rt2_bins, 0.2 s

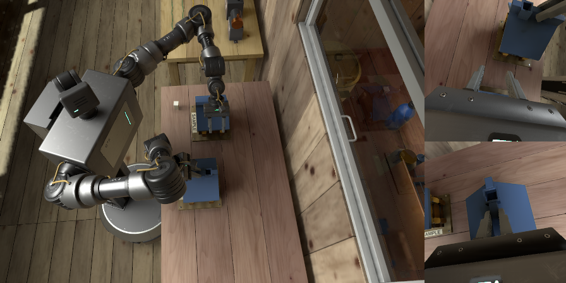R 435 13 188, 55 21 -81, 36 -93 0, 17. L 456 230 204, 20 -54 -82, -94 -35 1, 47. Base. Camera 617 -417 1428, -12 43 -90, 96 29 1

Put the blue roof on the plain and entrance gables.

0 128 128 128 128 129 128 147 128 128 128 128 128 128 145 128 128 128
